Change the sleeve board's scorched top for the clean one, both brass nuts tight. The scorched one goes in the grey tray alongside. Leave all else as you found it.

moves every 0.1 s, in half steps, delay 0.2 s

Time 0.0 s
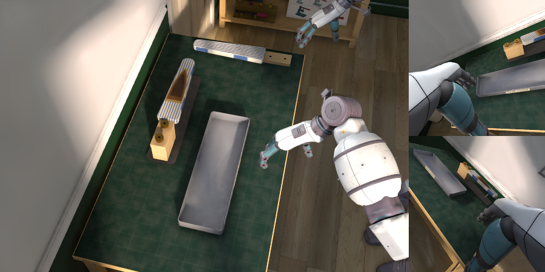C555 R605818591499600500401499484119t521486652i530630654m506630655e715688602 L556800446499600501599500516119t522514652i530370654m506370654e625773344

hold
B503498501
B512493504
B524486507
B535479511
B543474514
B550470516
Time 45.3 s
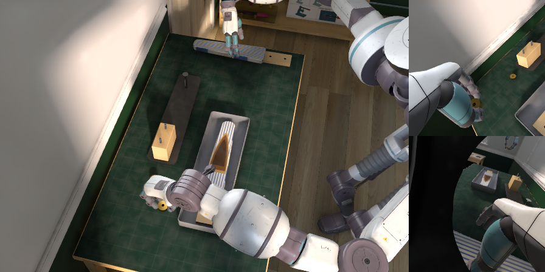C555 R531861633529595491474498403097t521499653i529616655m505616654e628804652 L463811411500600500586500449021t521461653i529420654m506418654e586778350

hold
hold
R501518502503500501500t500502500i500499500m500498500
R502536504t500505500i500495500m500495500
R502542504t500505500
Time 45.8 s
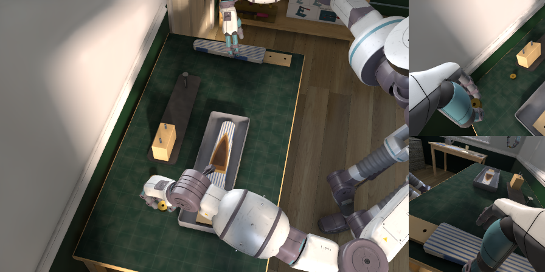C555 R531862634530595492475499403096t521499653i529616655m505616654e626803652 L463811411500600500586500449021t521461653i529420654m506418654e586778351

R499536503t500505500i500495500m500495500
R500524500t500505500i500495500m500495500
R500514500t500505500i500495500m500495500e498494501
R500508500t500505500i500495500m500495500
Rt500505500i501495500m500495500
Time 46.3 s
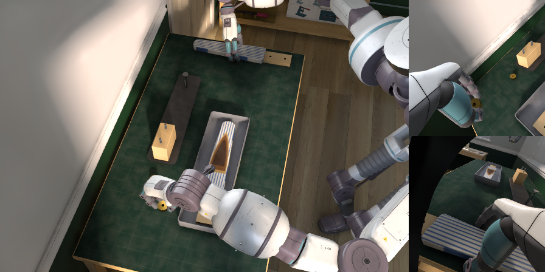C555 R531871634530595492475500403081t522507653i529608655m506609654e626804652 L463811411500600500586500449021t521461653i529420654m506418654e586778351

Rt500499500i501495500
Rt500499500i500495500m500495500
Ri499500500
Ri500501500m500495501
hold
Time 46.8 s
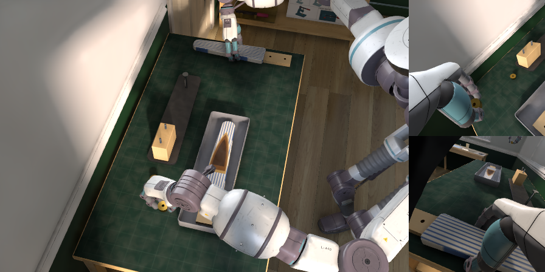C555 R531871634529595492476499403075t522508653i530602655m506606654e625803652 L463811411500600500586500449021t521461653i529420654m506418654e586777350

Rm499495500
hold
Rm499495500
Rm500495500
hold
Rm500495500
R501502502
R501498502
Rt500507500i500496500m500499500
Rt501521499i500488499m500496499
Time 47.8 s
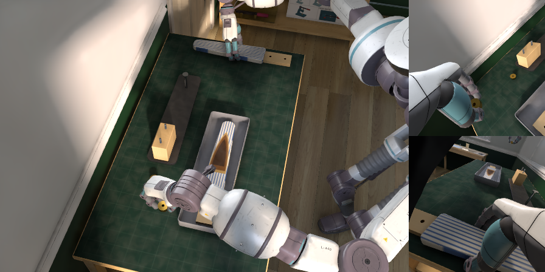C555 R531871634529595492475499403073t522508653i530603655m506600654e625803652 L463811411500600500586500449021t521461653i529420654m506418654e586777351

Rt502532496i499481497m500491498
Rt502534495i499479497m500489498
Rt502535495i500477497m500486498
hold
R500498500
R501494502
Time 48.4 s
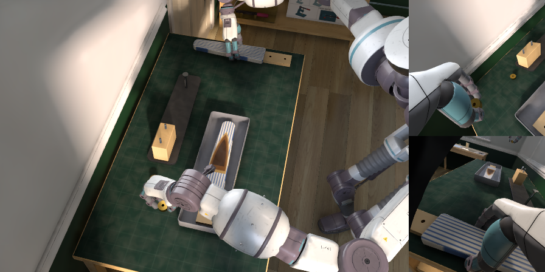C555 R531871634529595492475500403067t521512653i530600654m506600654e626803652 L463811411500600500586500449021t521461653i529420654m506418654e586777351

R502490499
R506478495500502500500
R509464487500504500500
R504448467499512498500
R495440447499522498500
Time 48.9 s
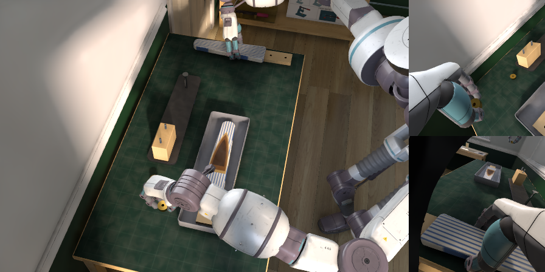C555 R532869634529595492475500403067t521512653i530600655m506599655e627804652 L463811411500600500586500449021t521461653i529420654m506418654e586777351

R477438429500530500500e518508500
R461440417500536500500e507500501
R447438412500540500500e494494501
R440440416498542501500e487488502
R438448421498538501500
